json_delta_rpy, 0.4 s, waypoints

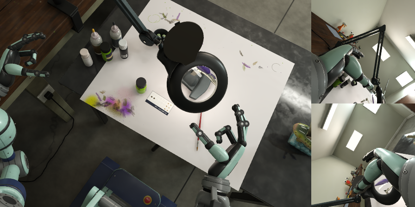R 529 -78 392, 55 83 11, 83 -55 2, 96, tips 15 -10 124, 24 100 126, 6 104 125, -10 40 67. L 442 407 320, 70 -71 4, -70 -70 -12, 96, tips 15 10 124, 24 -100 126, 6 -104 125, -10 -40 66. Camera 311 -13 973, 28 12 -95, 55 -83 5

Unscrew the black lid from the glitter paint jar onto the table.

{"right": {"position": {"x": -7.2, "y": 59.9, "z": -78.2}, "rotation": {"roll": -5.5, "pitch": 3.4, "yaw": 1.7}, "grip": 0.78, "thumb": {"thumb_x": 0.1, "thumb_y": 11.4, "thumb_z": 0.7}, "index": {"index_x": 0.0, "index_y": -9.8, "index_z": -0.2}, "middle": {"middle_x": 0.0, "middle_y": -13.6, "middle_z": 0.0}, "ring": {"ring_x": 0.0, "ring_y": -0.6, "ring_z": 0.7}}, "left": {"position": {"x": 39.7, "y": -58.2, "z": -45.1}, "rotation": {"roll": 10.5, "pitch": 3.7, "yaw": -13.1}, "grip": 0.70, "thumb": {"thumb_x": 0.1, "thumb_y": -16.9, "thumb_z": 0.7}, "index": {"index_x": 0.0, "index_y": 13.3, "index_z": 0.0}, "middle": {"middle_x": 0.0, "middle_y": 16.9, "middle_z": 0.0}, "ring": {"ring_x": 0.0, "ring_y": 0.1, "ring_z": -0.3}}}
